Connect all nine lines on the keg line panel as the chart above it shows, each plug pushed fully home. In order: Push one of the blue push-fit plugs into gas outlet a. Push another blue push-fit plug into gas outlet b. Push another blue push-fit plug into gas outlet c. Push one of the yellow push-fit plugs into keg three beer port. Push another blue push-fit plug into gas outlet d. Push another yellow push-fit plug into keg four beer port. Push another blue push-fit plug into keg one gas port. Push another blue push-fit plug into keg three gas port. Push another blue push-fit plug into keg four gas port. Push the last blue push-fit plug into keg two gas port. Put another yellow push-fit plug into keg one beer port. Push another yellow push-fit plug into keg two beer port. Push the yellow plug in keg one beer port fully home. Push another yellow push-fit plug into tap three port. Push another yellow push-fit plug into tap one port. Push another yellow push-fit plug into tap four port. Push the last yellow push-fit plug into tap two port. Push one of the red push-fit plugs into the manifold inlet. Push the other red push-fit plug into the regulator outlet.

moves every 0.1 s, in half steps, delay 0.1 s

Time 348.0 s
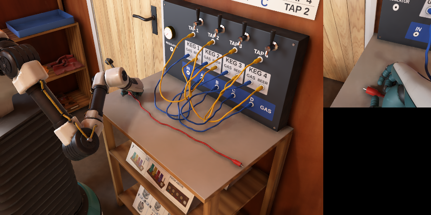C536 R459692544473589538583501556014t517527606i517567608m506543574r490540566l478539559e428672438

hold
R500506500
R500506500500500500500
hold
Rt499500501
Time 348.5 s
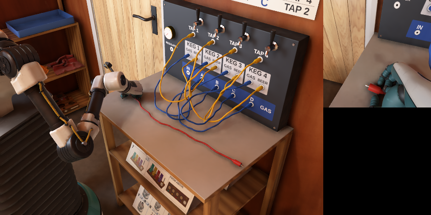C536 R458694544474588539583500556014t518527606i517567607m506543574r490540566l478539559e422676439

hold
R498504501t499505501i500495501
R500500500i500495500
hold
Ri501495500
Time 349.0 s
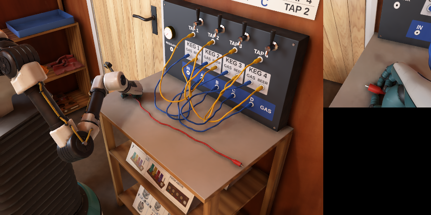C536 R459694544474588539583500556008t518530607i518563608m506543574r490540566l478539559e422676439

R498500499t499502500i500495500
Rt499498500i500495500
R498500501t499498500i500499500
Rt500503498i501496498r500500499
Rt500507497i501493496m500500497r500500497l501501498
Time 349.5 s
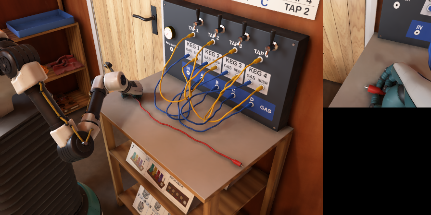C536 R459694544474588539583500556005t518531606i518559608m506543574r490540566l478539559e422676439

Rt501510496i502491495
Rm500500497r500500497l501501497
Rt500506498i501494498m500500497r500500497
Rt500507497i501493497m500500497l500500498
R498494501t500509496i501490496m500500497r500500497l500500498
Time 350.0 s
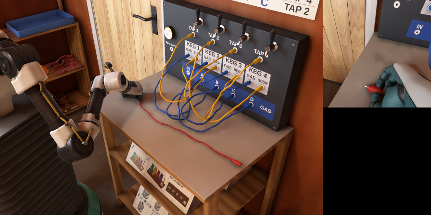C536 R459695544474588539583500556002t518533606i519558607m506544569r490540561l479540556e422676439

R498478501t501515492i503485491m500500497l500500498
R501458502502502499500t501514493i503486492m500500497r500501497l500501498
R511444509505512494500t501509495i502491495m500500497l500501498
R524446516505524490500t501507497i501493497m500500497r500501498l500501498
R535458525508536485500m500501498r499501498l500501498
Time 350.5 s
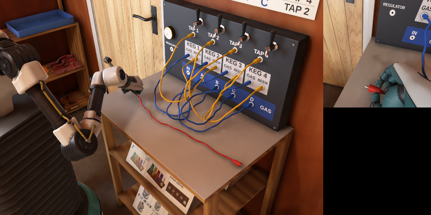C536 R461686545480588543587496549002t518533606i519557607m506544564r490541558l478541553e424676442

R542470529509542481500t501508496
R545478530506546479500t501510494i502490495m500501499r499501499
R547478530504548478500t501512494i502489494r500502499
R545478532503548476500t502513493i503488493
R545480532501548475500t502515492i503486492
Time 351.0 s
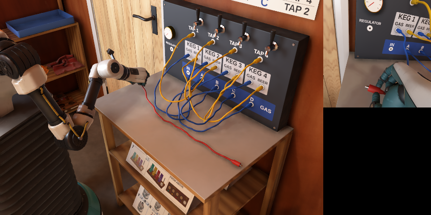C536 R473680552508587549597481517002t517534606i518557607m506545563r490543556l478542551e410687464

R545482530501548475500t502516490i503485491
R546484528499548475500
R545488526497546476500
R547492525494546475500
R547500524493546475500
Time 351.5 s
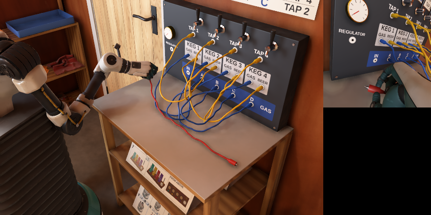C536 R486677559543582538590462480002t517534606i519557607m506545563r490543556l478542551e400687488

R547504524491546476500t502514492i502487492
R547504524489544478500t502510495i501490495l500500499
R546504522489544478500t502506497i501493497
R546504520488542481500t502507496
R545504518486540481500
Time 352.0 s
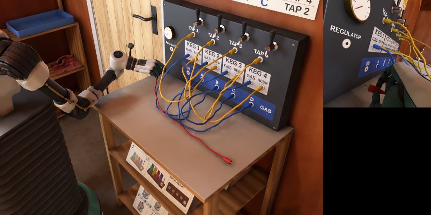C536 R499679564567573510568444453002t518534607i519557608m506545563r490543556l478542550e406679504

R550504508487536485500t501509495i501491495
R560504492488532487500t501511494i501489494
R565502472491522492500t501513493i502487493
R561500461495512497500t502515492i503486492l501500501
R553500455t502516490i503485490
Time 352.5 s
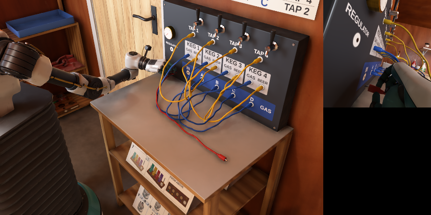C536 R515680561574565484547432444002t517534606i519557608m506545563r490543556l478542550e421663517

R546498457500500500500t502512494i502489494
R532498467t502507496i501494497l500501500
hold
Rt501508496i498492496
R496496501
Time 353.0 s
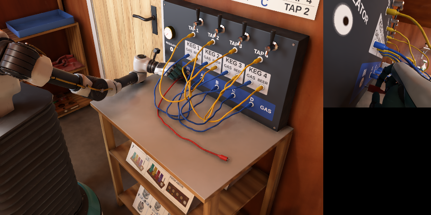C536 R522680554574565484547432444002t518534606i519557608m506545563r490544556l478542551e425663513

hold
hold
R502490499500504500500t501509496i501490496l500499500
R504486501500506500500t501509495i501490495
R504486501t501510495
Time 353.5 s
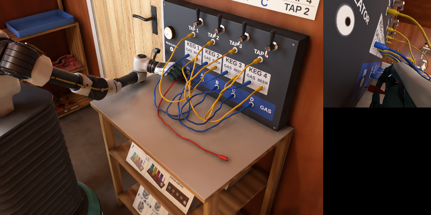C536 R523680555574565483546432443002t518533607i519557608m506545563r490544556l478542551e425663514

R499494498500502500500
R500496500
R503496503
R506496507
R506496507
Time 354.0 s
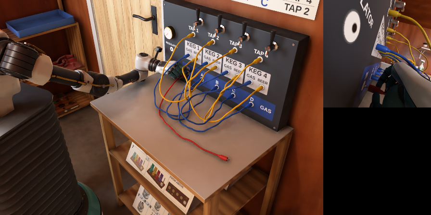C536 R524679555574565482545432442002t518533607i518557608m506545563r490544556l478542551e426660516

R505496509505494494500
R505496509507488489500t502511494i502489494
R502498508507488489500t503513493i503488493
R502496508t503515492i503486492
Rt503516491i503484491
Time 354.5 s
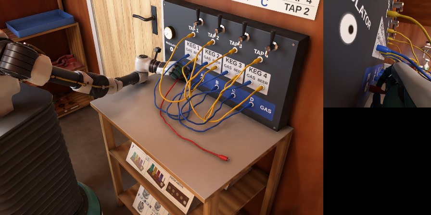C536 R525679557578561488545432442002t516534606i518557608m506545563r490544556l478542551e427661515

Rt504518490i504483490
Rt504519489i504481488
hold
R500496506t505523485i505477484
R500498513t505524484i505477483
R498500515i506476483
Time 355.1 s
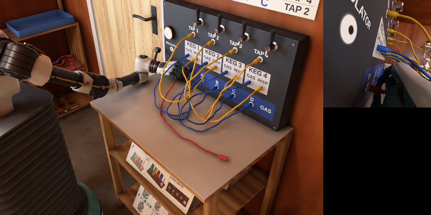C536 R525679557578561488544432442001t516535605i519557607m506545563r490544556l478542551e427660515

R501498516i506476482
R503498516
R505496515
hold
R505496515
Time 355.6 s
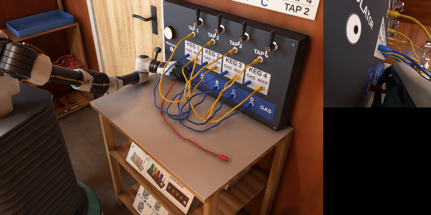C536 R526679558578561488544432442000t515536605i518558608m506545563r490544556l478542551e427659517

R505498517
R505496517
R505498515
R507498517
hold
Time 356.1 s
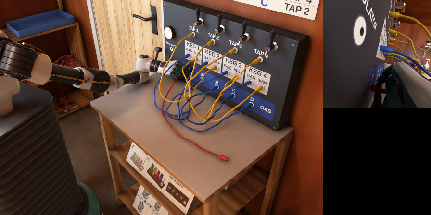C536 R526679559578561488544432442000t515536604i518558608m506545563r490544556l478542551e428657518

hold
hold
R498498509
R492498502
R491498498
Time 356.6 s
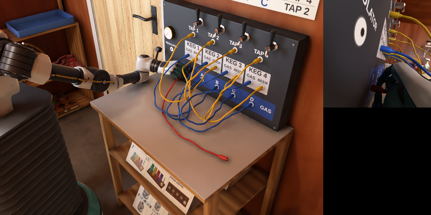C536 R526679559579561488544432442000t515536604i518558608m506545563r490544556l478542551e428656518

R489498499
hold
hold
hold
R495498504t504521487i505477484m500500501r500499501l501500501
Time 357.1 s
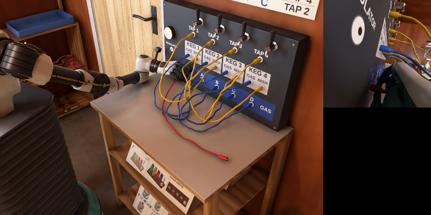C536 R526680558578561488545432442000t517536605i518558608m506545563r490544556l478542551e427659517

R497496505t502510495i502489493m500499505r500498503l501500503
R498496507t501496500i500504498m500498508r500499505l501498506
R493494506t501491502i499509499m500500506r500498506
R481484506t501490503i499510500m500500504r500499504
R461476503t500493502i499508501m500500502r500499503l500500502
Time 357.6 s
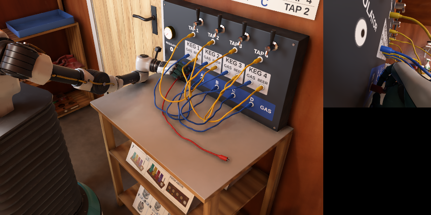C536 R526679559578561489545432442008t517530606i518564607m506544570r490541562l478540556e427658517

R441474512500496500500t500498500i500502500m500500504r500500502l500500502
R425478522500492500500i500499500r500500502
R416482534501488502500r500500502
R412486533503484503500r500500502l501500501
R420488518510476512500
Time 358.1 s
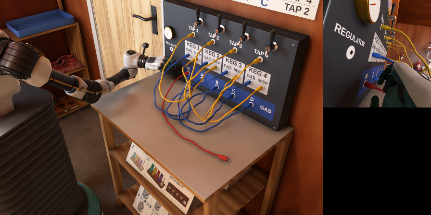C536 R508674566578563495551433446014t517526607i517568608m506544574r490541565l478539559e415669514

R430490498513470521500
R441488484514466527500
R446490481514466527500
R450490480513466529500
R452492479509468531500
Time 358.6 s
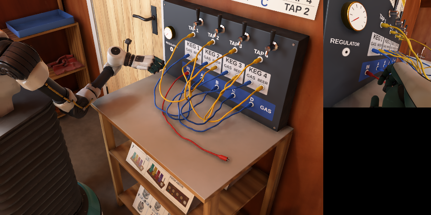C536 R494674564563575520574450455014t517526607i517568608m506544574r490541566l479539559e404679505

R450492480507466531500
R448494480505466532500
R444492479503464530500
R439494477502464529500
R430496477502462527500
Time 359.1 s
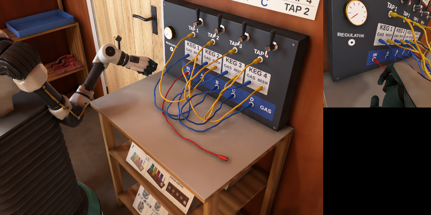C536 R480673560532587538594475478014t517526607i517568608m506544574r490541566l479539559e399684497

R426498476502460527500
R422498476500460527500
R419500474499460525500
R420500476499462525500
R426500476497464524500
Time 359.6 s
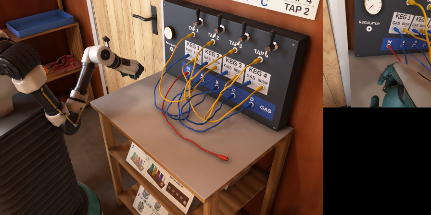C536 R459674554495590544599498514014t517526607i517568608m506544574r490541566l479539559e398687486

R440500481496470520500
R454500487496478516500
R473498494498488509500
hold
hold
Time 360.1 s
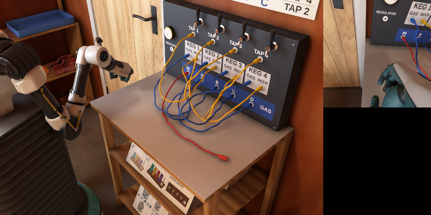C536 R449674551479589540595509530014t517526607i517568608m506544574r490541566l479539559e400688482

hold
B499498500
B497491502
B493482504
B489472506
B486465507
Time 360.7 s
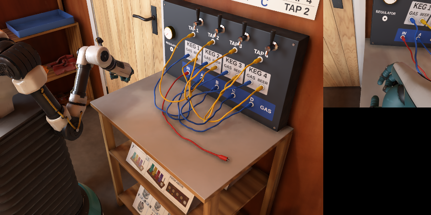C536 R450674549479589540595509530014t517526607i517568608m506544574r490541566l479539559e403688479

B485459508
B484455509
B483455509
B483457509
B485460508
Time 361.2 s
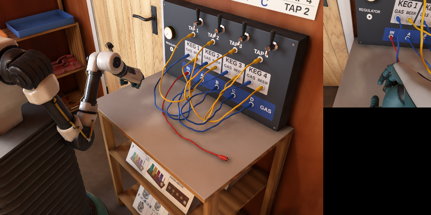C536 R465674533477589539594509533014t517526607i517568608m506544574r490541566l479539559e420688461

B488467507
B491475505
B494485503
hold
hold
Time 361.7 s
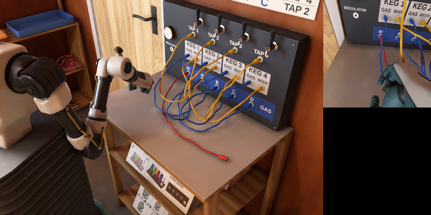C536 R473674525477589539593509535014t517526607i517568608m506544574r490541566l479539559e427688454

hold
hold
hold
hold
hold
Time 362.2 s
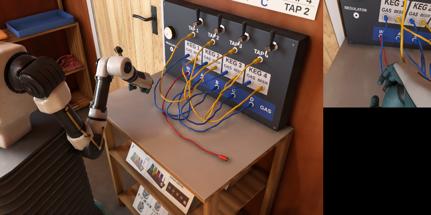C536 R472674525477589539593509535014t517526607i517568608m506544574r490541566l479539559e428688454

hold
hold
R498492499
R498480499e503484495
R498464499e502466493
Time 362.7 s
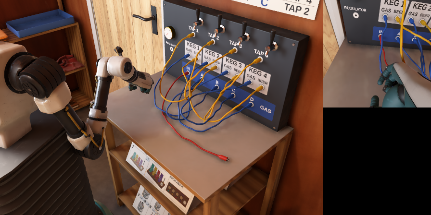C536 R473674525477589539593509535014t517526607i517568608m506544574r490541566l479539559e428688454

R498448501502500499500e498450492
R496444499e501446496
R498438499e502446501
R498444499e502448499
R498450501e501450496
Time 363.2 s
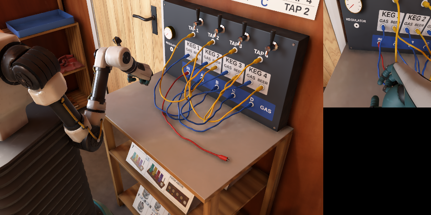C536 R472662525477589540593509535014t517526607i517568608m506544574r490541566l479539559e428677454

R498454501e498452492
R498454501e498450492
R498450499e498450494
R496450499e498450494
R498454499e498452494
